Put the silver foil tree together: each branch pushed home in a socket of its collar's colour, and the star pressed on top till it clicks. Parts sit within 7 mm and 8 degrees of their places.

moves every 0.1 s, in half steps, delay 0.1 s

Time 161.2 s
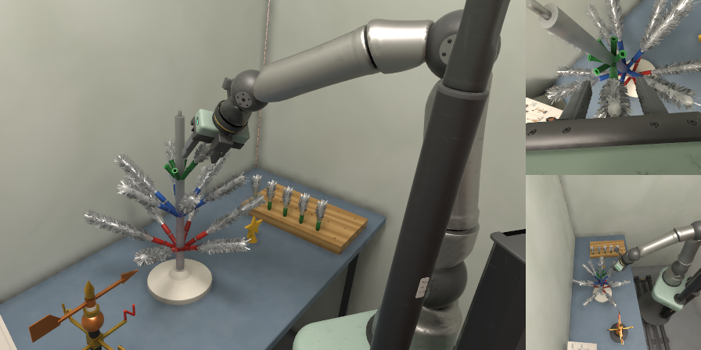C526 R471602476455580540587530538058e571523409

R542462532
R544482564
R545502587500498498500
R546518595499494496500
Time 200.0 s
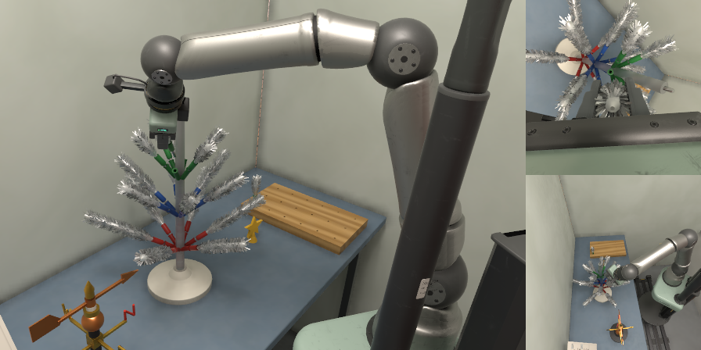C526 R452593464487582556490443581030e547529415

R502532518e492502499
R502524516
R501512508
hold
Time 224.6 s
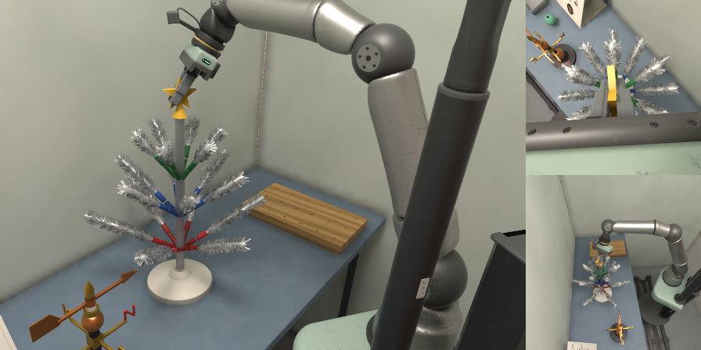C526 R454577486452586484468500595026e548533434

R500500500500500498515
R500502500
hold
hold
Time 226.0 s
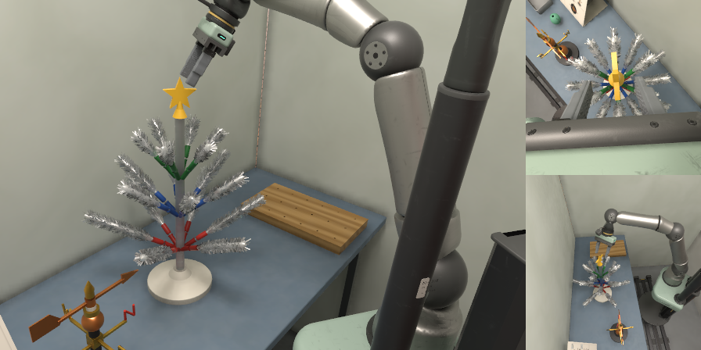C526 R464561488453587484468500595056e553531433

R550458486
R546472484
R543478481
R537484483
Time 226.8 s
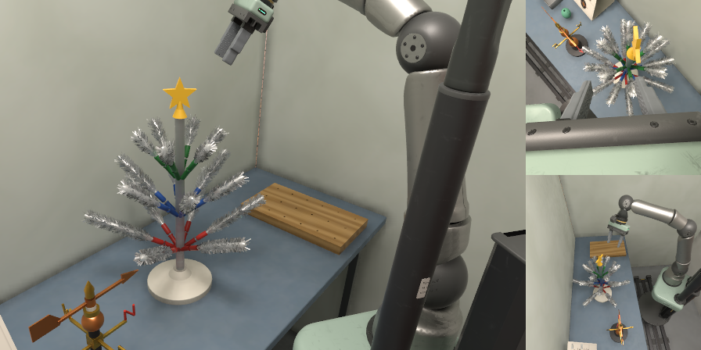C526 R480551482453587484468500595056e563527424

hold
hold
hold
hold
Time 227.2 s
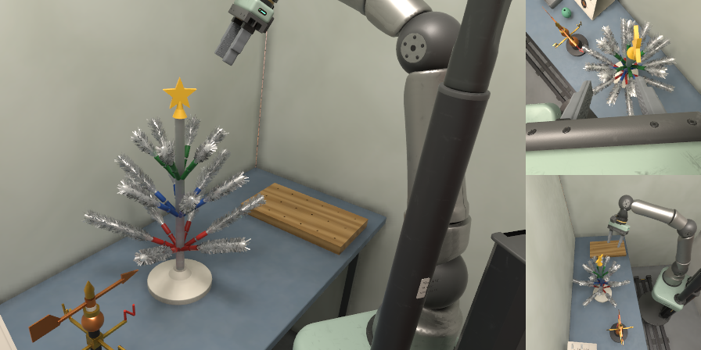C526 R480551482453587484468500595056e563527424

hold
hold
hold
hold
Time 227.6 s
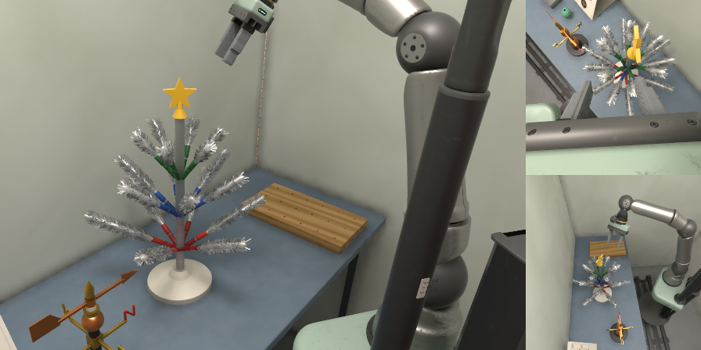C526 R480551482453587484468500595056e563527424

done
